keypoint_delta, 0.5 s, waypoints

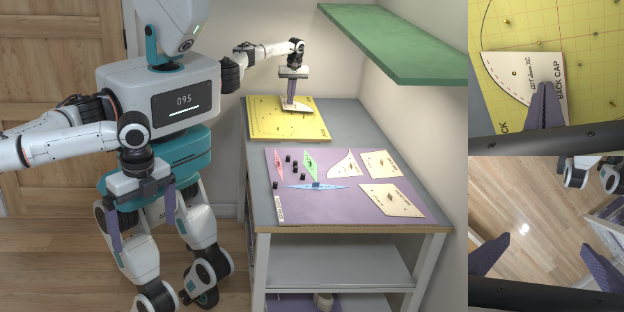R -184 629 724, 0 100 0, 73 0 68, 128. L 282 744 1788, 0 100 1, -100 0 -2, 1. Base. Camera 795, 1 51 86, 100 -3 0

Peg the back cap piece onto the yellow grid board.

R500500500 L501517502505499499496499499 B500500500
